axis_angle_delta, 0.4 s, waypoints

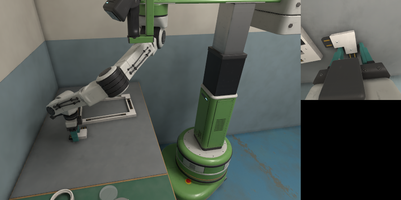R 764 120 17, 0 0 -100, -4 100 0, 52. Base. Camera 517 957 718, -16 -84 -52, -98 18 0

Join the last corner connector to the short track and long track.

position: 0.0 0.0 -0.2; rotation: 0.28 -0.96 -0.09 0.3; gripper: 0.0
base: 0.0 0.0 0.0
